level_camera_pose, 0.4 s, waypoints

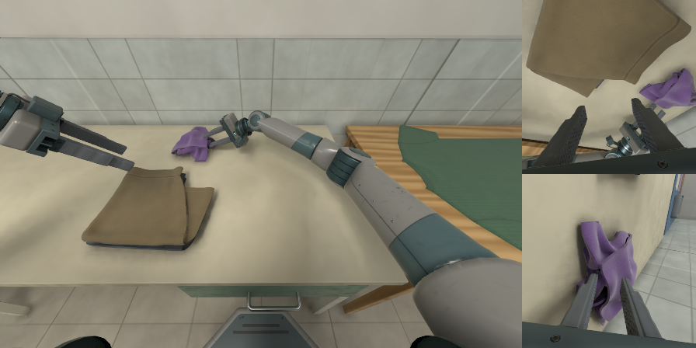R -223 433 640, -86 46 23, -44 -89 12, 36. L -337 272 330, 44 82 37, -64 0 77, 70. Base. Head 0 45. Camera 1311, 0 71 71, 100 0 0
R444608410414546523456411512036 L416568332544582537436500577070 B500500500 E500500

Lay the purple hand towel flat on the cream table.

R438611412414546523456411511036 L416568332544582536436500577070 E498501
